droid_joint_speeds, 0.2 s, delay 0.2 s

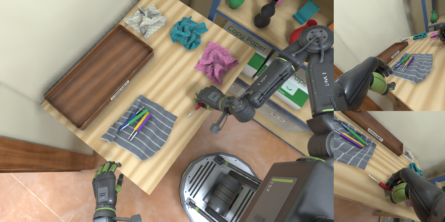R joints 90 57 -112 137 31 -79 100, 406 -202 46, 7 -1 -100, 99 -15 7, 8, tips 16 38 123, 21 61 125, 4 60 125, -12 59 121, -28 59 109. L joints 46 65 -50 108 95 -36 -7, 500 196 110, 13 -43 -89, -76 53 -37, 24, tips 15 -27 124, 21 -66 126, 4 -67 125, -13 -67 122, -28 -69 109. Torso joints 382. Base. Camera 375 97 933, 14 -21 -97, -81 -59 1

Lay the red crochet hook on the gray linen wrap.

[-0.04, -0.37, 0.12, -0.17, -0.09, -0.15, 0.08, 1.00, 0.000, 0.000, 0.000, 0.000, 0.000, 0.000, 0.000, 0.000, 0.000, 0.000, 0.000, 0.000, 0.000, 0.000, 0.000, 0.00, 0.00, 0.00, 0.00, 0.00, 0.00, 0.00, 0.75, 0.000, 0.000, 0.000, 0.000, 0.000, 0.000, 0.000, 0.000, 0.000, 0.000, 0.000, 0.000, 0.000, 0.000, 0.000, 0.000, 0.000, 0.000, 0.00]
